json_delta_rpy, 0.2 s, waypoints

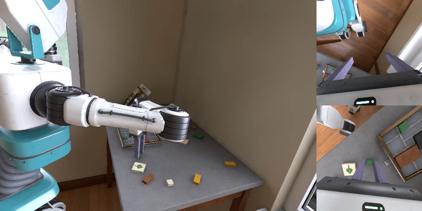R 373 -270 21, 0 0 -100, 98 18 0, 32. L 260 240 272, 0 0 -100, 0 100 0, 128. Base. Camera -201 -698 548, 80 48 -35, 54 -84 9

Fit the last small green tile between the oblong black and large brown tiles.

{"right": {"position": {"x": 2.0, "y": 0.5, "z": 9.1}, "grip": 0.11}, "left": {"position": {"x": -1.0, "y": 0.8, "z": -0.3}}, "base": {"forward": 0.2, "left": -0.1, "turn_left": 0.0}}
